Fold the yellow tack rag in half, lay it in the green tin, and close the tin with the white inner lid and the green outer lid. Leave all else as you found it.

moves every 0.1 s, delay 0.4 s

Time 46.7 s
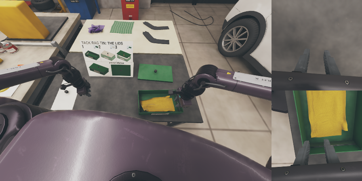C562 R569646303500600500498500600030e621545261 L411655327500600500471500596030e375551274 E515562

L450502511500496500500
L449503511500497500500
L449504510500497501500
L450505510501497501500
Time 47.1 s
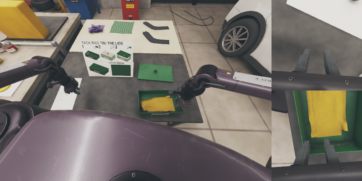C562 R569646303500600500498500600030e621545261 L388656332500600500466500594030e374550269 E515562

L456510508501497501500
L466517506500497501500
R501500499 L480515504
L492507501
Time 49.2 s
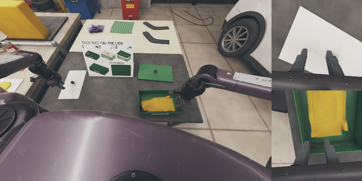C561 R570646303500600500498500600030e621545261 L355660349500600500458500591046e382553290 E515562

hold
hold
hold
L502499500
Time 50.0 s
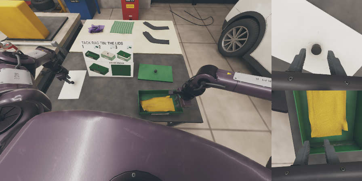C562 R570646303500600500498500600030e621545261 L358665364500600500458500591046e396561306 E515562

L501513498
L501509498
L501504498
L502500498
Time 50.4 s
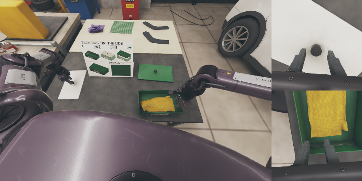C562 R570646303500600500498500600030e621545261 L359670364500600500458500591046e398565307 E515562

hold
L501498498
hold
hold
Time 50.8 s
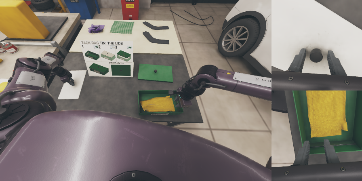C562 R570646303500600500498500600030e621545260 L359675364500600500458500591046e401570308 E515562

hold
hold
L501498497
L501497497
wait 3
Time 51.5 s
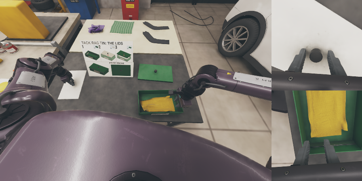C562 R570646303500600500498500600030e621545261 L359675364500600500458500591046e401570308 E515562

L502499498501500500460
L502499498501500500460
L501498497500500500460
hold
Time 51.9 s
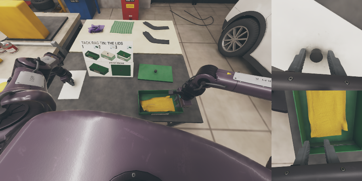C562 R570646303500600500498500600030e621545261 L359675364500600500458500591046e401569308 E515562

L502498498500500500460
L502498498500500500471
hold
hold
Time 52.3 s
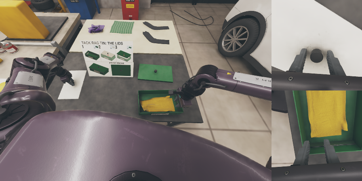C562 R570646303500600500498500600030e621545261 L359675364500600500458500591036e400569307 E515562

L501487498
L501468498
L501452497
L502445497
L504445496500502500500
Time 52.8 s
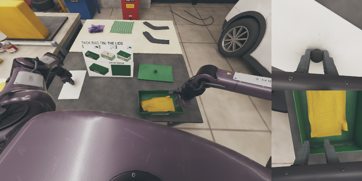C562 R570646303500600500498500600030e621545261 L359674364500600500459500591025e400569307 E515562

L508448494500506500500
L519458488500509500500
L534473481500511500500
L545485477500512500500
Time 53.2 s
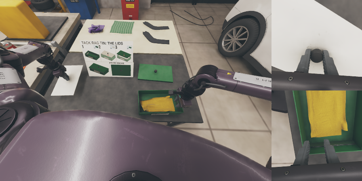C562 R570646303500600500498500600030e621545260 L359654364500600500459500591025e391555302 E515562

L548494475500512499500
L549500474499512499500
L550503475499512500500
L549504475500512500500
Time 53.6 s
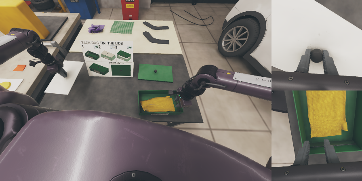C562 R570646303500600500498500600030e621545260 L370639358499600501473499596025e382547289 E515562

L549504475500512499500
L548504474500512499500
L548503474500512500500
L549503475500512500500
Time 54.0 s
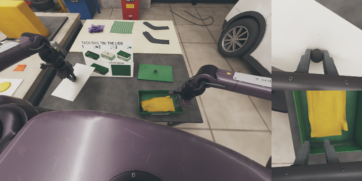C562 R570646303500600500498500600030e621545261 L391639347499600500491499600025e377549279 E515562

L549503475499512500500
L548504475499512499500
Re498500501 L548504475500512499500e508496520
Re498500501 L548503475500512500500e511494527
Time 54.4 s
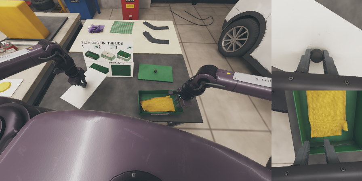C562 R570646303500600500498500600030e621545261 L412641337499600501509499600025e376550276 E515562

L548503475500512500500
L548503475500512500500
L548503475500512500500
L545503476500511500500
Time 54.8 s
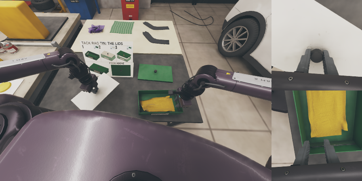C562 R569647303500600500498500600030e621546261 L433645326500600500528500596025e378550282 E515562

L541503478500509499500e535491541
L529501484500506499500
L512499493
hold
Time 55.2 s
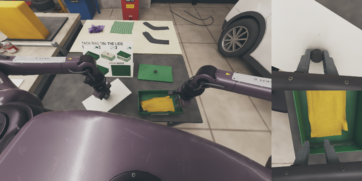C562 R569647303500600500498500600030e621546261 L453646315499600500545500589025e386549297 E515562

L499499499
L499499499
B500499497
B502497487
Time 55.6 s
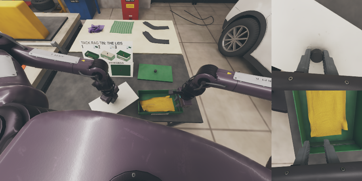C562 R569646303500600500498500600030e620545261 L463646309500600500551500586025e396546309 E515562

B504493474
B506490461
B508487450
B510485441
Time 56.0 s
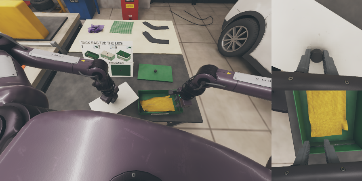C562 R570646303500600500498500600030e621545261 L464647309500600500551499586025e397546308 E515562

B510483434
B510481430
B511481427
B511481427
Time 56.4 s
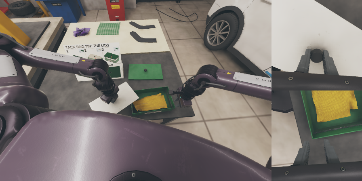C562 R570646303500600500498500600030e620546263 L464646310500600500551499586025e394546306 E515562

B510482430
B509483436
B508485444
B507488453
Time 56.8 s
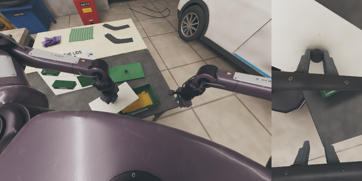C562 R569646303500600500498500600030e619545264 L463646309500600500551500586025e393546305 E515562

B506491464
B504494477
B501498491
hold
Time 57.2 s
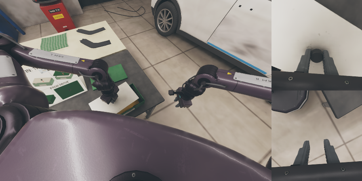C562 R569646303500600500498500600030e619545262 L463646309500600500551500586025e394546306 E515562

hold
hold
hold
hold
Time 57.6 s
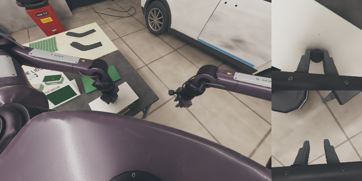C562 R569646303500600500498500600030e620545260 L463646309500600500551500586025e396546308 E515562

hold
hold
hold
E501499
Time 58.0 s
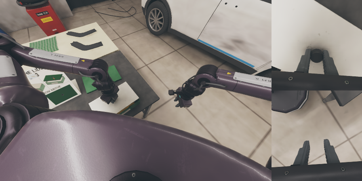C562 R569646303500600500498500600030e621545261 L463646310500600500551499586025e397546309 E515562

E517491
E543477
E569463
E578458
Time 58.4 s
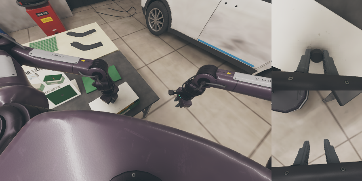C562 R569646303500600500498500600030e621546261 L463646309500600500551500586025e397546309 E515562

E563466
hold
hold
hold
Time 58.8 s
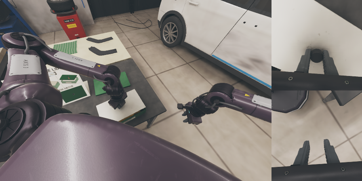C556 R581648287500600500517500598030e623547235 L478648314500600500567500575025e413547325 E526556

hold
hold
hold
hold
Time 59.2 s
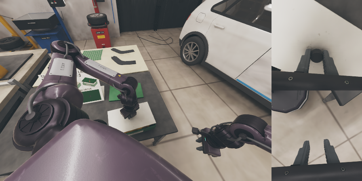C550 R589649271500600500534500594030e622549213 L492650315500600500578500562025e430549338 E535551

L498505501504500504500
L497512502507500507500
L499515501505500505500
L500513500
L499510499
L499507498
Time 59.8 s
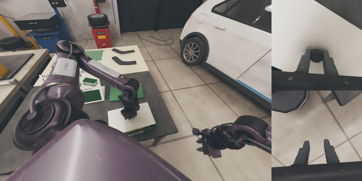C550 R589649271500600500534500594030e623549213 L492652315497600504578500562025e433549339 E536550

L503505496
L507503495
L506502497
L502504498499500499500
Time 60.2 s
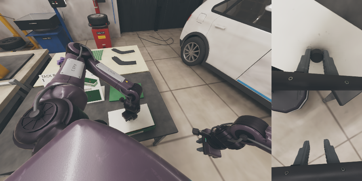C550 R589650271500600500534500594030e622549213 L492657316494600507578501562025e439552341 E536550

L500508498498500497500
L500512499497500497500
L499515499496500497500
L498515500496500496500
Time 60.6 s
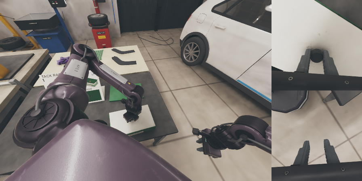C550 R589650271500600500534500594030e622549213 L494659315494600507578501562025e443554341 E536550

L498513500e489510496
L498510500e495510498
L498505500
hold
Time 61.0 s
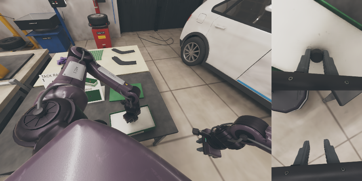C550 R589650271500600500534500594030e622549213 L494666315498600502578500562025e439556340 E536550

hold
hold
L500500499500500499521
hold
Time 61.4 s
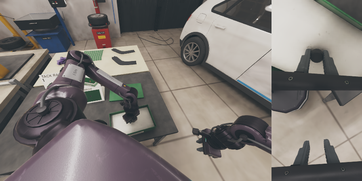C550 R589650271500600500534500594030e622549213 L493669315499600501578500562025e436560339 E536550

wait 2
L500500499500500500500
hold
L499497501
L497484509
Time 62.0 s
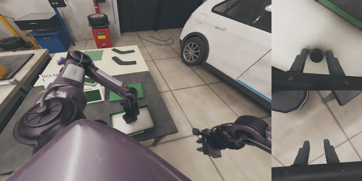C550 R589650271500600500534500594030e622549213 L493669315500600500578500562046e435560339 E536550

L495472520
L492474535
L489483546
L488489550
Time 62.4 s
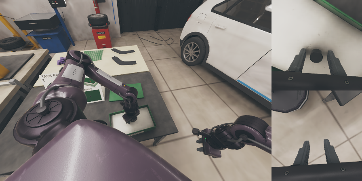C550 R589650271500600500534500594030e622549213 L493668316500600500578500562046e435559339 E536550

L488491552
L488492552
L488492551e501494501
L489493551e506494504
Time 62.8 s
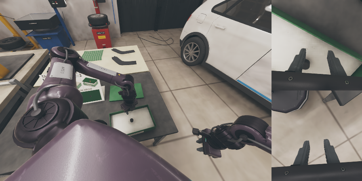C550 R589649271500600500534500594030e622549213 L490659333500600500578500562046e426554336 E536550

L489493552e512496505
L488494551e513496507
L488495552
L489501551
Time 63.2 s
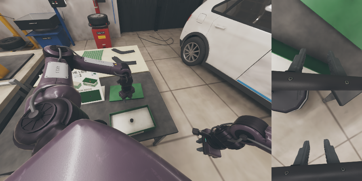C550 R589650271500600500534500594030e622549213 L485656356500600500578500562046e422552334 E536550

L490510547
L493523532
L495531516
L497521505
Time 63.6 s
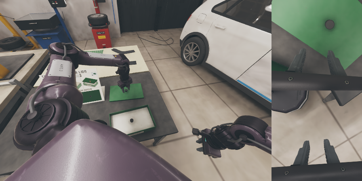C550 R589650271500600500534500594030e622549213 L480654379500600500578500562046e427550337 E536550

L499506500
L500499498
hold
hold
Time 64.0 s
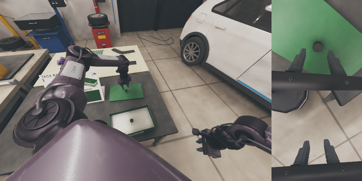C550 R589650270500600500534500594030e622549212 L477665392500600500578500562046e438555340 E536550

hold
L500500499
L499500500
hold
hold
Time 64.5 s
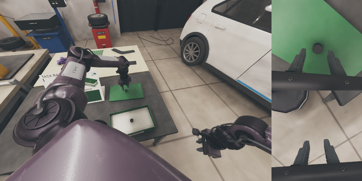C550 R589650270500600500534500594030e622549213 L477665392500600500578500562046e439556340 E536550

hold
L501507497
L502515497499500500500
L501517498
L501515498
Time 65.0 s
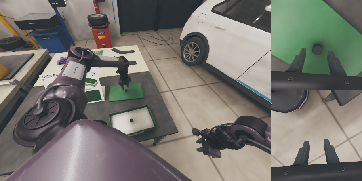C550 R589650270500600500534500594030e622549213 L477665392500600500578500562046e439556340 E536550

L500511498
L500507498
hold
hold
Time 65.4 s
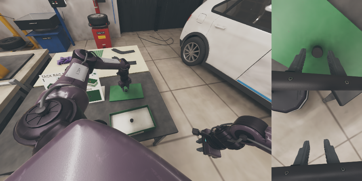C550 R589650270500600500534500594030e622549213 L477671392500600499578501562046e442559341 E536550

L500499499
hold
L500499499500500500460
L500499499500500500460
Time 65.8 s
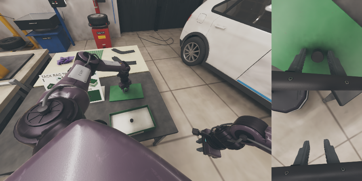C550 R589650270500600500534500594030e622549213 L477675392500600499578501562046e443562341 E536550

L500499498501500500460
L500498498501500500460
L499498498500500500500
hold
L500495499
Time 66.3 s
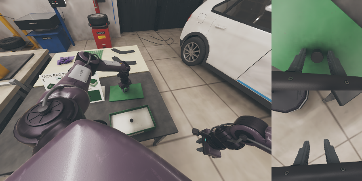C550 R589650270500600500534500594030e622549213 L477675392500600499578501562040e443562341 E536550

L500478499
L501460497
L502451491501499501500e484474497
L504453481501498501500e481475496
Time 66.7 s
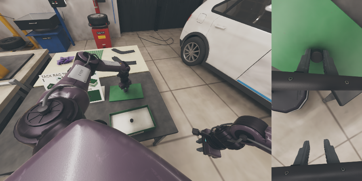C550 R589650270500600500534500594030e622549212 L477675392500600500578500562025e443562340 E536550

L508464467501497501500
L510476455
L512484450501498501500
L512490449501498501500
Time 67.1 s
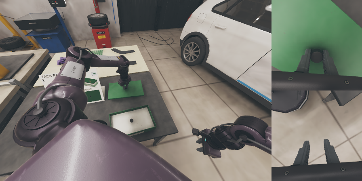C550 R589650270500600500534500594030e622549212 L477661390499600500578500563025e437554339 E536550

L512493447500498501500
L513493447500498501500
L513494448501498501500
L512494447501498501500e507497503
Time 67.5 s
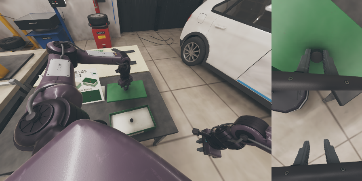C550 R589649270500600500534500594030e622549213 L481649373498600502575500566025e426549336 E536550

L512494447500498501500
L512494448500498501500
L512496448501498501500
L511499449501498501500
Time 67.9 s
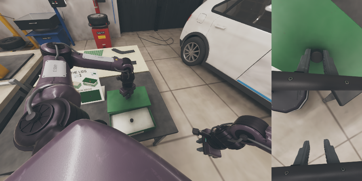C550 R589649270500600500534500594030e622549213 L487647351496600504573500568025e423549334 E536550

L510507457
L507514468500499501500e530506509
L503510482
L501503494
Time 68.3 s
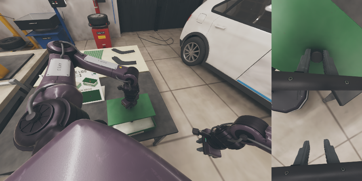C550 R589650271500600500534500594030e622549213 L492645328494600505571500571025e429549337 E536550

hold
hold
hold
hold
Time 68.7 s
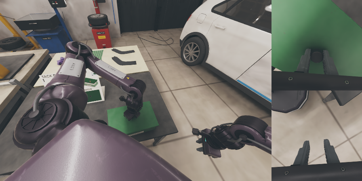C550 R589650271500600500534500594030e622549213 L495649314493600506570501572025e440551341 E536550

L499505500
L499512501501500499500
L499512500
L499509500
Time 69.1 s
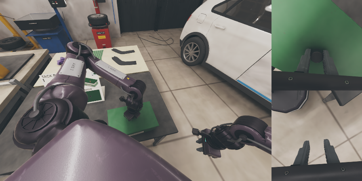C550 R589650271500600500534500594030e622549213 L495650314493600505570501572025e440551341 E536550

L495505501
L492501503
L494501502
L496503502499500499500
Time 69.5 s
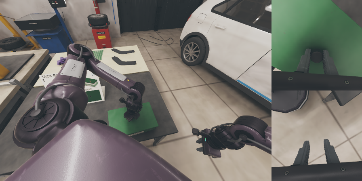C550 R589650271500600500534500594030e622549213 L495654314494600506570500572025e440553341 E536550

L497507502498500498500
L497509501497500497500
L498510501497500497500
L499509500498500498500
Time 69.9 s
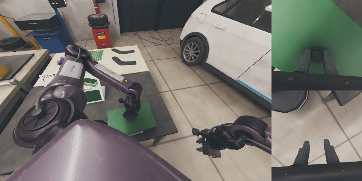C550 R589650271500600500534500594030e622549213 L493656315495600506570500572025e437554340 E536550

L500505500499499499500
hold
hold
hold
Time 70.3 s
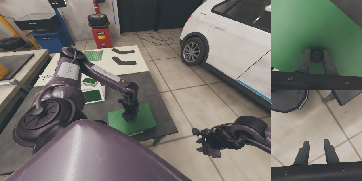C550 R589650271500600500534500594030e622549213 L493660316500600501570500571025e432556338 E536550

L499500500500500500521
hold
hold
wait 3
L500490498
